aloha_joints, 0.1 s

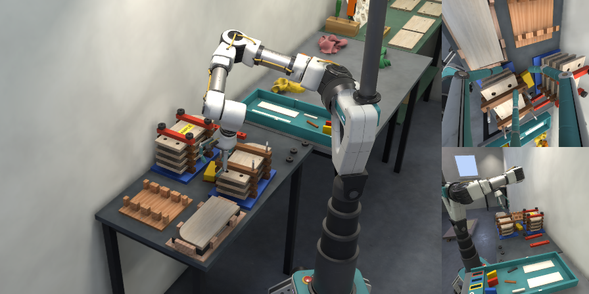R joints 107 28 -104 108 -93 96 -20, 470 -104 191, 18 -33 -93, 12 -93 35, 67, tips 0 -40 199, 35 20 199, -35 21 199. Torso joints 362. Base. Camera 631 1566 1437, -9 -82 -57, -99 11 0
[1.873, 0.482, -1.815, 1.893, -1.629, 1.681, -0.350, 0.39, 0.000, -0.040, 0.199, 0.035, 0.020, 0.199, -0.035, 0.021, 0.199, 0.362, 0.000, 0.000, 0.000]

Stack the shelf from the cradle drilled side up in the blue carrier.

[1.847, 0.221, -1.851, 1.836, -1.712, 1.718, -0.392, 0.38, 0.000, -0.040, 0.199, 0.035, 0.020, 0.199, -0.034, 0.020, 0.199, 0.362, 0.000, 0.000, 0.000]
